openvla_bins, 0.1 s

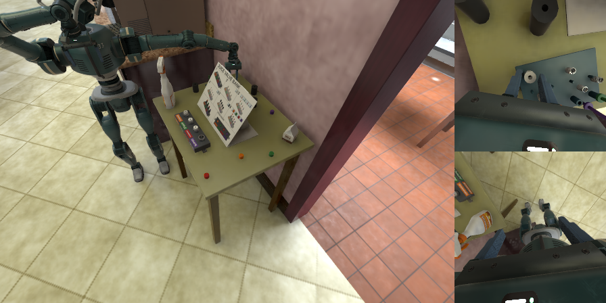R -659 -427 1007, -1 62 78, -94 25 -21, 110. L 44 -504 1507, 4 86 51, -99 9 -8, 33. Base. Camera 907, 1 -62 -78

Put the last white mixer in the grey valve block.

128 128 128 128 128 128 255 128 129 128 128 128 128 77 128 128 128
